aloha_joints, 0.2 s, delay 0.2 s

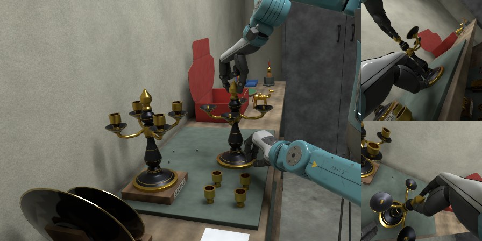R joints 117 7 -106 111 75 -93 129, 437 -15 231, 0 1 -100, 90 -44 -1, 11, tips 15 29 124, 15 64 125, 7 45 62. L joints 8 46 -49 120 -1 -8 31, 375 59 55, 41 -49 -77, -49 59 -64, 6, tips 15 -37 124, 21 -58 125, 4 -57 125. Torso joints 317. Camera 288 810 408, 34 -89 -30, -94 -33 -8
[0.146, 0.806, -0.853, 2.099, -0.014, -0.146, 0.546, 0.06, 0.015, -0.037, 0.124, 0.021, -0.058, 0.125, 0.004, -0.057, 0.125, 2.038, 0.123, -1.855, 1.936, 1.310, -1.625, 2.257, 0.11, 0.015, 0.029, 0.124, 0.015, 0.064, 0.125, 0.007, 0.045, 0.062, 0.317]

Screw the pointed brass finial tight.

[0.028, 0.915, -0.753, 2.210, -0.012, -0.124, 0.567, 0.13, 0.015, -0.033, 0.124, 0.021, -0.061, 0.126, 0.004, -0.060, 0.125, 2.035, 0.118, -1.857, 1.927, 1.309, -1.627, 2.258, 0.00, 0.026, 0.062, 0.110, 0.020, 0.038, 0.114, 0.007, 0.045, 0.062, 0.317]
